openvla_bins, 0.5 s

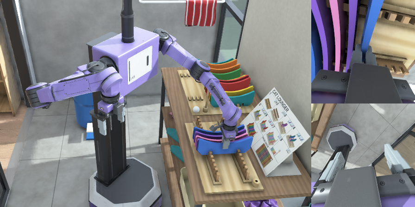R -172 84 1280, -3 81 59, -59 46 -67, 94. L 355 215 1665, -3 80 59, 11 59 -80, 11. Base. Camera 1244, 4 -81 -59

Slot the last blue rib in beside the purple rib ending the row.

128 128 128 128 128 128 255 128 130 132 128 128 128 19 128 128 128
